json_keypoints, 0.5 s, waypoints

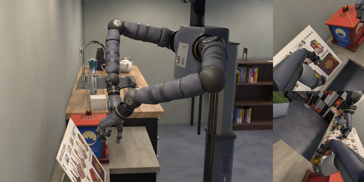R 439 27 194, 0 7 -100, 5 100 7, 20, tips 15 29 124, 24 64 125, 7 65 125, -10 42 56, -22 41 51. L 521 250 204, -7 -12 -99, -87 50 0, 44, tips 15 -17 124, 23 -76 126, 6 -77 126, -10 -40 66, -22 -39 59. Base. Camera 771 1583 735, -25 -94 -23, -97 26 1
{"right": {"points": [438.1, 18.5, 314.0, 437.6, 6.8, 192.9, 439.6, 47.1, 195.8], "thumb": [15.3, 29.1, 123.7], "index": [24.1, 64.1, 125.1], "middle": [6.5, 64.9, 125.0], "ring": [-9.6, 42.1, 56.1], "little": [-21.7, 41.2, 51.4]}, "left": {"points": [529.1, 263.9, 322.6, 493.5, 265.4, 203.7, 548.9, 233.7, 203.8], "thumb": [15.2, -17.3, 124.5], "index": [23.4, -75.7, 125.7], "middle": [6.3, -76.6, 125.7], "ring": [-10.0, -40.4, 65.7], "little": [-21.7, -38.8, 59.5]}, "base": [0.0, 0.0, 0.000]}

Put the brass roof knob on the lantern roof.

{"right": {"points": [519.8, -32.5, 398.9, 521.9, -36.1, 278.3, 513.2, -12.1, 280.2], "thumb": [17.0, 45.6, 118.1], "index": [22.7, 55.9, 122.8], "middle": [6.1, 55.4, 121.6], "ring": [-9.7, 42.3, 55.8], "little": [-21.0, 40.4, 52.2]}, "left": {"points": [529.0, 264.8, 322.1, 493.4, 266.1, 203.2, 548.6, 234.4, 203.3], "thumb": [15.3, -16.9, 124.5], "index": [23.4, -75.7, 125.8], "middle": [6.3, -76.4, 125.7], "ring": [-10.1, -41.0, 64.8], "little": [-21.4, -38.8, 59.5]}}
